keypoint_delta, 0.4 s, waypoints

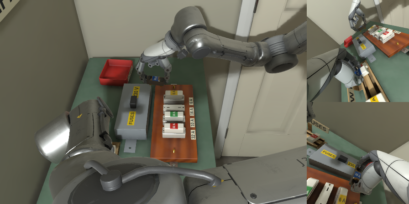R -21 598 710, 1 100 0, -97 1 25, 53, tips 13 14 134, 26 83 135, 6 83 135, -11 47 60. L -171 612 428, 0 100 0, -5 0 -100, 18, tips 16 -33 134, 25 -67 135, 7 -67 136, -11 -47 60. Base. Camera 713, -3 71 71, 100 4 0

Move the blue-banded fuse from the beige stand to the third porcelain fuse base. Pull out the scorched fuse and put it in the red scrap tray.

R402503608475500485521499515t508566468i496466489m499468488r500500500 L589478593501500513499501484t501473490i498513496m499514494r500500500 B500500500
